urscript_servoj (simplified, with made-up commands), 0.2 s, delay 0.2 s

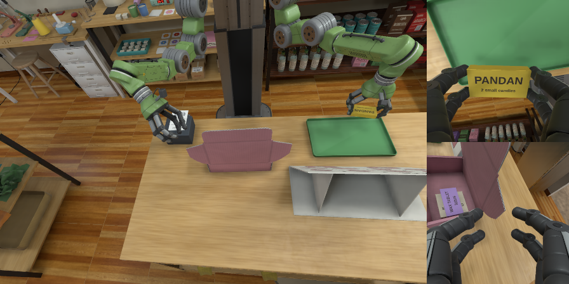R joints 20 18 69 39 89 -123 54, 668 -218 236, 49 58 -64, 87 -34 36, 40, tips 18 -28 146, 18 28 146, -18 28 147, -18 -28 146. L joints 33 17 90 1 52 -138 96, 504 471 111, 0 0 -100, -23 -97 0, 81, tips 18 50 147, 18 -47 147, -18 -47 146, -18 49 147. Torso joints 636. Base. Camera 1100 19 829, -54 -15 -83, -5 99 -14
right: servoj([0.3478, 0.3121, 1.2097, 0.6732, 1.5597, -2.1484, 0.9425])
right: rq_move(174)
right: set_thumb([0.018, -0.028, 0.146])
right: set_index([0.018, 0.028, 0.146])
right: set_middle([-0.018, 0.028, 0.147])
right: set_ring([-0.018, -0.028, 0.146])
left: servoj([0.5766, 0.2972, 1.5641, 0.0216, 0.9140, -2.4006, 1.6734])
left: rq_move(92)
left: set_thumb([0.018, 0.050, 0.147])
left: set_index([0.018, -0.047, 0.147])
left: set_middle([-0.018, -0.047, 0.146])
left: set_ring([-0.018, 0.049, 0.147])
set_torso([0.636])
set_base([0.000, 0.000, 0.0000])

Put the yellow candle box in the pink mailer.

right: servoj([0.3485, 0.3131, 1.2086, 0.6724, 1.5601, -2.1483, 0.9417])
right: set_thumb([0.018, -0.027, 0.146])
right: set_index([0.018, 0.027, 0.146])
left: servoj([0.4409, 0.2471, 1.6232, 0.0205, 0.9270, -2.4238, 1.6176])
left: rq_move(122)
left: set_thumb([0.018, 0.040, 0.147])
left: set_index([0.018, -0.030, 0.146])
left: set_middle([-0.018, -0.030, 0.145])
left: set_ring([-0.018, 0.030, 0.145])
